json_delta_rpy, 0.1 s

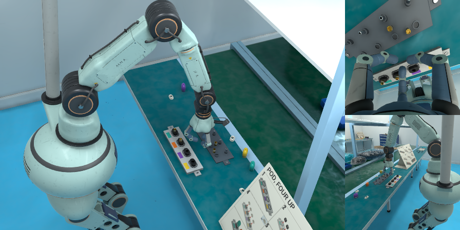R 402 -84 49, 0 0 -100, -84 -54 0, 21, tips 0 -19 132, 16 9 132, -16 9 132. Base. Camera -189 -1161 1348, 29 67 -69, 92 -39 1

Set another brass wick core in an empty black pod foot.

{"arm": {"position": {"x": 8.0, "y": -6.4, "z": -0.1}, "rotation": {"roll": 0.1, "pitch": 0.1, "yaw": -4.0}}}
